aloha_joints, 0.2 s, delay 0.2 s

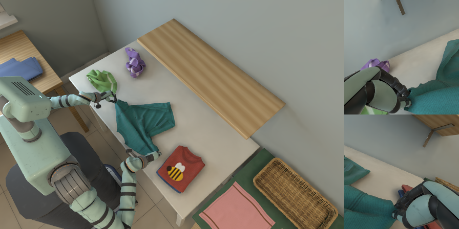R joints 5 45 -33 128 8 -77 110, 426 -224 45, 39 22 -89, 86 -42 28, 0, tips 15 36 103, 18 47 106, 7 42 104. L joints 5 38 -23 123 19 -67 87, 452 218 44, 33 -29 -90, -92 -30 -24, 0, tips 12 -34 104, 18 -44 105, 3 -42 105. Torso joints 253. Base. Camera 176 -643 1276, 34 39 -86, 76 -65 0
[0.084, 0.666, -0.402, 2.141, 0.326, -1.163, 1.517, 0.00, 0.012, -0.034, 0.104, 0.018, -0.044, 0.105, 0.003, -0.042, 0.105, 0.090, 0.784, -0.579, 2.234, 0.141, -1.347, 1.924, 0.00, 0.015, 0.036, 0.103, 0.018, 0.047, 0.106, 0.007, 0.042, 0.104, 0.253, 0.000, 0.000, 0.000]

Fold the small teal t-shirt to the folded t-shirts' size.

[0.152, 0.621, -0.433, 2.105, 0.394, -1.392, 1.507, 0.00, 0.018, -0.070, 0.082, 0.015, -0.021, 0.092, 0.004, -0.030, 0.097, 0.157, 0.712, -0.569, 2.187, 0.337, -1.570, 1.862, 0.00, 0.018, 0.067, 0.084, 0.016, 0.022, 0.092, 0.004, 0.032, 0.098, 0.253, 0.000, 0.000, 0.000]
